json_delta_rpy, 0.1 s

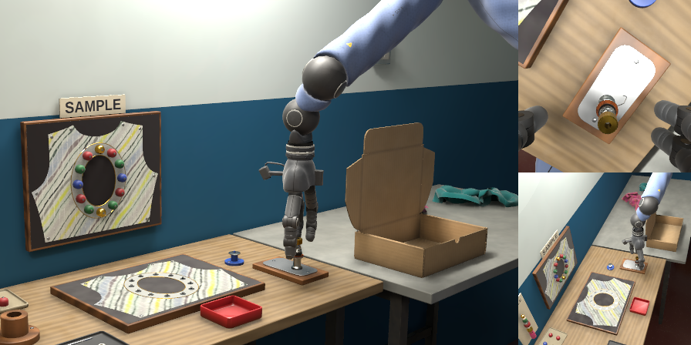R 726 42 81, 0 0 -100, 27 -96 0, 108, tips 0 -70 177, 15 60 178, -15 61 178. Camera 10 1419 526, 50 -84 -19, -86 -51 2

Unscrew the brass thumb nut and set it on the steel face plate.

{"arm": {"position": {"x": 0.6, "y": -0.5, "z": -0.5}, "rotation": {"roll": 0.0, "pitch": 0.0, "yaw": -10.7}, "grip": 0.59, "thumb": {"thumb_x": 0.0, "thumb_y": 2.6, "thumb_z": 0.1}, "index": {"index_x": 0.0, "index_y": -3.6, "index_z": -0.4}, "middle": {"middle_x": 0.0, "middle_y": -3.5, "middle_z": 0.1}}}
